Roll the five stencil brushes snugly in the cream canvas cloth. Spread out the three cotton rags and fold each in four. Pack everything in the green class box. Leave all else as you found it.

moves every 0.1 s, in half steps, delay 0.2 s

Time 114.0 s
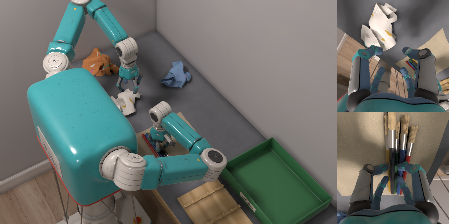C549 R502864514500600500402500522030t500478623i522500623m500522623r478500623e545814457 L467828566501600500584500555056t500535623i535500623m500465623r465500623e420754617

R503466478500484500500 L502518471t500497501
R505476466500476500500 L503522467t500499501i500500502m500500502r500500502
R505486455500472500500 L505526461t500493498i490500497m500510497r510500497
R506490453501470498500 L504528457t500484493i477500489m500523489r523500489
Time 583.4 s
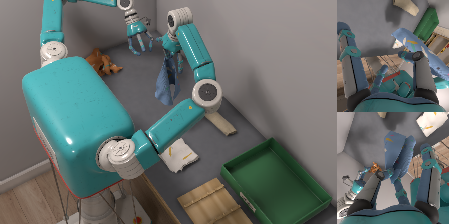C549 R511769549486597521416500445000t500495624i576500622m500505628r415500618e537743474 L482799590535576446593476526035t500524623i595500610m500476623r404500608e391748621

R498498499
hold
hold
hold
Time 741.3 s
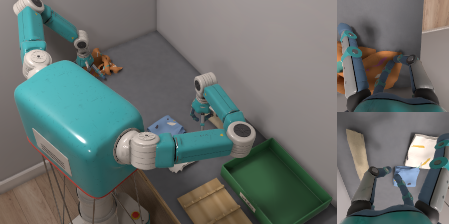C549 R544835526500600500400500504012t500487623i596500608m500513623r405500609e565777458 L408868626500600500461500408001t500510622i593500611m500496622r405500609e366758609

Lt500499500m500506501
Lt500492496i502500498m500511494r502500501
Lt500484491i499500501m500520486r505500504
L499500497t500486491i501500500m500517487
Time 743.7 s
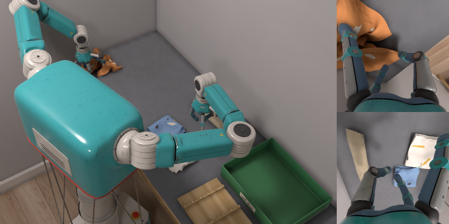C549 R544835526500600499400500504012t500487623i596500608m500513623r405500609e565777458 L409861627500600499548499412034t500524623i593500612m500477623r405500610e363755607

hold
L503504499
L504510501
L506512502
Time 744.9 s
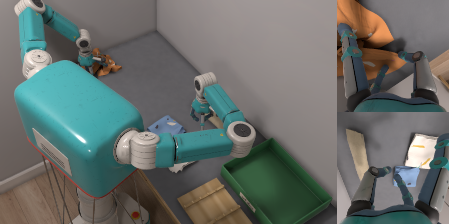C549 R544835526500600500400500504012t500487623i596500608m500513623r405500609e565777458 L410868628500600500548500412033t500524623i593500611m500477622r405500610e367759609

Li501500499
Lt500496499i498500502m500505499r499500499
Lt500493498i495500504m500510497r502500502
L499510497t500492497i495500504m500511496r505500504
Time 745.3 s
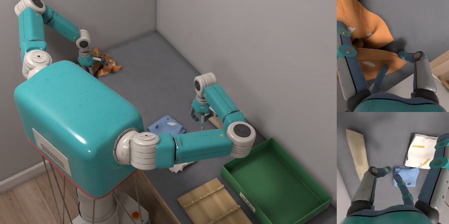C549 R544835526500600500400500504012t500487623i596500608m500513623r405500609e565777458 L410868628500600500548500412033t500524623i597500608m500477622r405500610e367760609

Lt500495498i495500504r506500505
Li495500504m500504500r506500505
Lt500501502i495500504m500498502
Lt500502502i495500504m500496502r501500501
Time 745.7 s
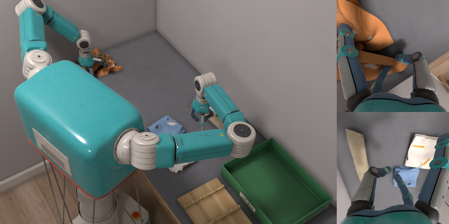C549 R544835526500600500400500504012t500487623i596500608m500513623r405500609e565777458 L411869627500600500548499412017t500517620i592500612m500487619r410500614e367760609

Li494500504m500495502r499500499
Lt500503502i496500502m500495502r497500498
Li498500501m500495503r497500497
Li502500499m500495503r495500496
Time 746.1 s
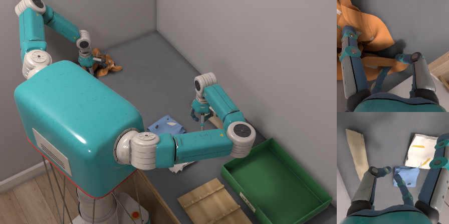C549 R544835526500600500400500504012t500487623i596500608m500513623r405500609e565777458 L411868627501600500548499412017t500516620i588500615m500486619r413500616e367760609

Lt500504502i504500498m500494503r495500496
Lt500501501i504500497m500498501r495500496
Lt500495499i500500499m500506498r497500497
Lt500490496m500513493r501500500
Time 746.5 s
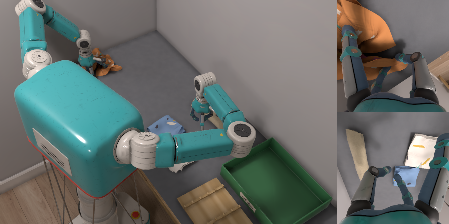C549 R544835526500600500400500504012t500487623i596500608m500513623r405500609e565777458 L411868627501600500548499412017t500517620i590500614m500486620r410500614e367760609

Lt500488495i498500501m500516492r503500502
Lt500491496i498500501r503500502
Li498500501m500509496
L499500497t500494498i498500501m500509496r499500500
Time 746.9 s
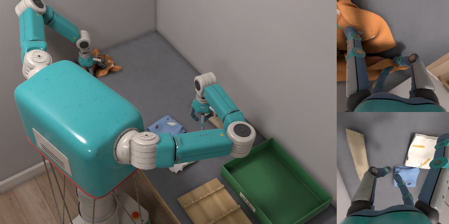C549 R544835526500600499400500504012t500487623i596500608m500513623r405500609e565777458 L411869628500600500548500412000t500508617i587500616m500495616r414500617e367760609

Lt500493497m500510495r499500499
Lt500491496m500511494
L499502497t500490496m500512494r501500500
Lr503500502
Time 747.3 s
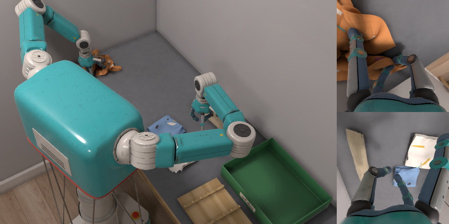C549 R544835526500600500400500504012t500487623i596500608m500513623r405500609e565777458 L411869627501600500548500412000t500509619i584500618m500495617r416500618e367760609

Lt500490495m500513493r505500503
L499504496t500489494i501500499m500514492
Lr502500501
Lr501500500
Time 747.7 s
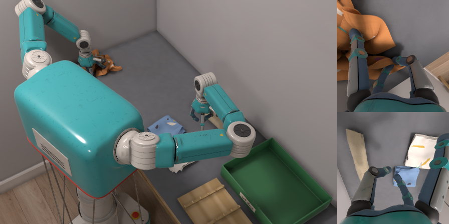C549 R544835526500600500400500504012t500487623i596500608m500513623r405500609e565777458 L411868627500600500548500412000t500507620i583500619m500494618r419500620e367760609

Lm500515491r501500500
Lr502500501
L499504496r503500501
hold
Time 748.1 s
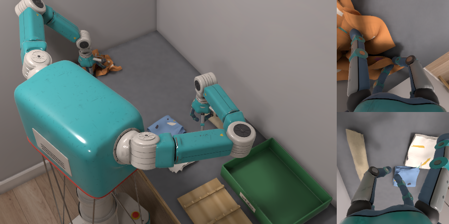C549 R544835526500600500400500504012t500487623i596500608m500513623r405500609e565777458 L411868627500600500548500412000t500507620i582500619m500494618r421500621e367760609

hold
R497494501t500494500m500507500 L499496496r501500500
R496492505502498501500t500485500m500515500 L499484496
R494490506504496501500t500485500m500516500 L499468497
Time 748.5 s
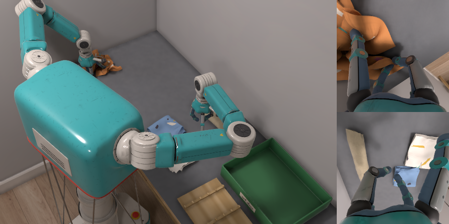C549 R544835526500600500400500504012t500487623i596500608m500513623r405500609e565777458 L411868627500600500548500412000t500507620i582500619m500494619r424500621e367760609

R490492503508494503500m500511500 L503454497m500515490
R488492504511492504500 L511446493
R488492504513490506500 L518442489
R487492506513486506500 L524444487
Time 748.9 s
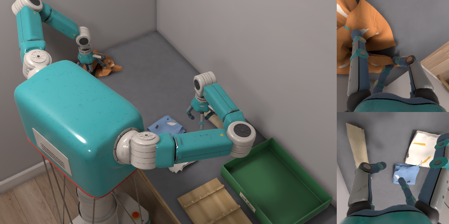C549 R543834528498600504400498500043t500472623i596500608m500528623r405500609e566777458 L412862626500600500548500412000t500507621i581500620m500494619r425500622e365757608

R485492507514486507500 L526444486
R484490509516486508500 L526446486500498500500
R485490507516486508500 L526446486
R485490507517486506500 L528446486500496500500
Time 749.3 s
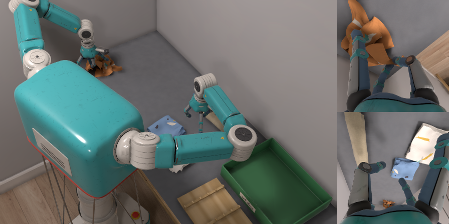C549 R540833530493599513401494490044t500471623i596500608m500529623r405500609e566778455 L417850624500600500548500412000t500507621i581500620m500494619r425500622e363752607

R484490509517486506500 L530446487500492500500
R483490511516488508500 L530448487500490500500
R482490511516488508500 L530448487500490500500
R482490511517488506500 L530448487500488500500e516474497
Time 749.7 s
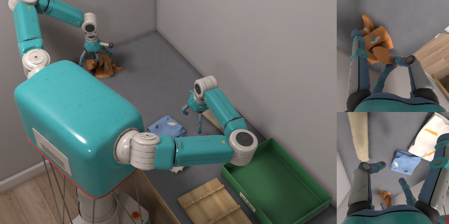C549 R537831533486596524403491479044t500471623i596500608m500529623r405500609e566779452 L423839621500600500552500414000t500507621i581500620m500494619r425500622e363747606

R481488512519490507500 L530448487500488500500
R480488514519490507500 L530448487498488499500
R480490514519490507500 L530448487498488499500
R480490516519492507500 L529448489500490500500
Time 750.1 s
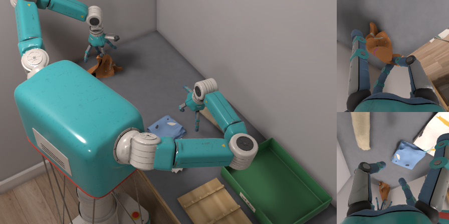C549 R532829536479591535405490469044t500471623i596500608m500529623r405500609e566782449 L430828619500600500559500419000t500507621i581500620m500494619r425500622e366742605

R480490516519492507500 L530446487500490500500
R478488516521492507500 L531448485500488500500
R478488516521492507500 L530448487500488500500
R480490516519492507500 L530448487500488500500
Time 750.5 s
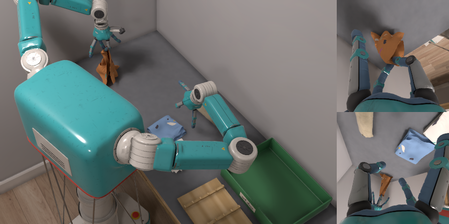C549 R528827540472584546408490462044t500471623i596500608m500529623r405500609e566785448 L436817616500600500565500424000t500507621i581500620m500494619r425500622e369739605

R479490518519494507500 L532450486498488499500
R479490518521494507500 L533452484498488499500
R477490517521494507500 L534452482496486499500e527478495
R476490519521494507500 L536452483496486499500e528476493
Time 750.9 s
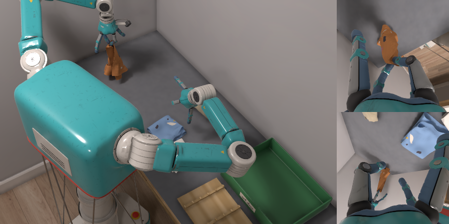C549 R523825544465575556411492455044t500471623i596500608m500529623r405500609e565789447 L443807613500600499572499431000t500507621i581500620m500494619r425500622e373735604

R476488521521494507500 L536452483496486499500
R475490523518494508500 L533452484496486499500
R475492523518496508500 L533452484496486499500
R475494523519498507500 L534452482499486497500
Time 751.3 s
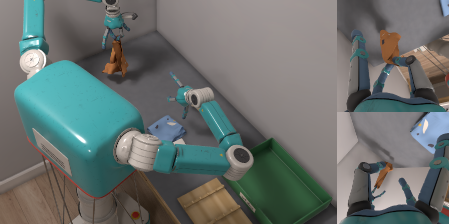C549 R518824549459564565414495450044t500471623i596500608m500529623r405500609e564794447 L451797610501600496579497439000t500507621i581500620m500494619r425500622e379730603

R475494523519498507500 L534452482498486499500
R473492522516498508500e490520511 L536452483496486499500
R475494523516498508500 L536454483496486499500
R475494523517498506500 L534454482496488499500
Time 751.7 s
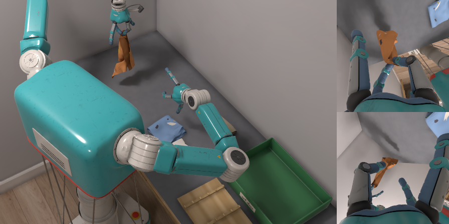C549 R513823555454552571415497447044t500471623i596500608m500529623r405500609e561800449 L459787606502600495585495448000t500507621i581500620m500495619r425500622e385727601

R478494520514498507500 L534452482496488499500
R481494517513498506500 L531454483497488497500
R485494514511500504500 L529460485498488499500
R486496510509500503500 L521468488498490499500
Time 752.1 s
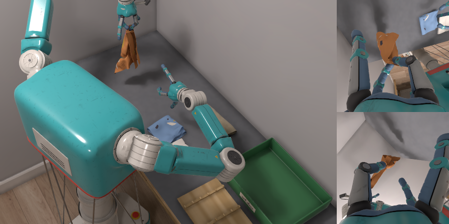C549 R508822560450542576416499446044t500471623i596500608m500529623r405500609e559805452 L467777603504600492590493456000t500507621i581500620m500495619r425500622e392723599

R491496507 L514476490498494499500
R494496504502500501500 L506488496
hold
R499498497
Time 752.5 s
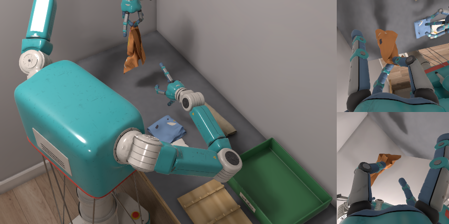C549 R506821562449537578416500445044t500471623i596500608m500529623r405500609e557808453 L471772601505599491592492462000t500507621i581500620m500495619r425500622e396721597

hold
hold
hold
hold
